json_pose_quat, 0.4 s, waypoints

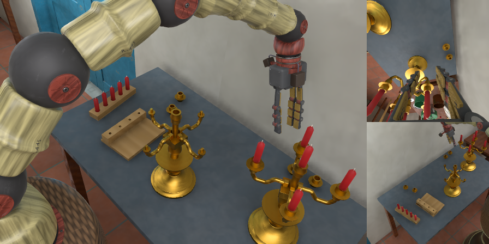R 761 -119 1031, -8 -32 -94, 98 -19 -2, 47. Base. Camera 64 -450 1700, 48 53 -70, 77 -64 4
{"arm": {"position": [0.761, -0.119, 1.031], "rotation": [0.101, 0.759, 0.629, -0.135], "gripper": 0.047}, "base": [0.000, 0.000, 0.000]}

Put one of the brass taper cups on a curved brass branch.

{"arm": {"position": [0.839, -0.177, 0.919], "rotation": [0.156, 0.605, 0.770, -0.129]}}
